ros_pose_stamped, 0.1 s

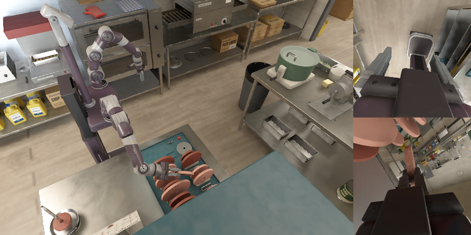R 268 -768 301, 83 -27 -48, 47 80 37, 16. L 397 186 288, 0 0 -100, 0 -100 0, 94. Base. Camera 6 -1264 1398, 30 59 -75, 89 -46 0
right_pose: {position: {x: 0.2683, y: -0.7677, z: 0.3011}, orientation: {x: 0.315, y: 0.802, z: 0.033, w: 0.506}}
right_gripper: {position: 0.0157}
left_pose: {position: {x: 0.3970, y: 0.1860, z: 0.2881}, orientation: {x: -1.000, y: 0.000, z: 0.001, w: 0.000}}
left_gripper: {position: 0.0940}
base: {forward: 0.0000, left: 0.0000, turn_left: 0.000}

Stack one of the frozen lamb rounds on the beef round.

right_pose: {position: {x: 0.2354, y: -0.7781, z: 0.3067}, orientation: {x: 0.364, y: 0.754, z: 0.023, w: 0.546}}
right_gripper: {position: 0.0000}
left_pose: {position: {x: 0.3971, y: 0.1860, z: 0.2881}, orientation: {x: -1.000, y: 0.000, z: 0.001, w: 0.000}}
base: {forward: -0.0001, left: -0.0001, turn_left: 0.000}
